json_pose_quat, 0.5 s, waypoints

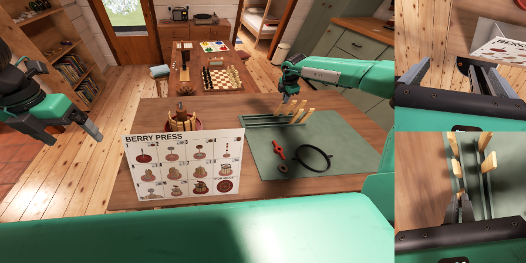R 684 -545 144, 0 -34 -94, -100 0 0, 7. L 350 297 336, 0 0 -100, 1 -100 0, 110. Base. Camera 130 -6 617, 61 -5 -79, -8 -100 0
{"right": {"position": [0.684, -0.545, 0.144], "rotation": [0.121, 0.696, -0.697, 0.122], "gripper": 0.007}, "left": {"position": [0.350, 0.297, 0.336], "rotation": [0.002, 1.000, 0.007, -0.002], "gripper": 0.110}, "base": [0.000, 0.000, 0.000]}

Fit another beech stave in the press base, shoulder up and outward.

{"right": {"position": [0.674, -0.485, 0.239], "rotation": [0.104, 0.785, -0.596, 0.138], "gripper": 0.000}, "left": {"position": [0.349, 0.298, 0.337]}}
